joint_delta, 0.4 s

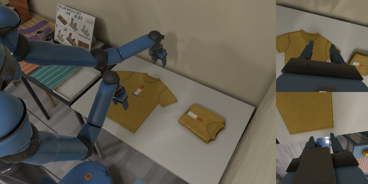R joints -45 20 100 -1 -112 10, 427 121 199, 12 8 -99, 56 -83 0, 55. L joints 8 51 44 -7 -82 -154, 747 339 199, 21 15 -97, 56 -83 0, 55. Torso joints 757. Base. Camera 307 -615 1129, 19 63 -75, 93 -35 -6

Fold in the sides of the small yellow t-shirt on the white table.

R500503505500492500500 L500501508500491499500 T457 B500500500
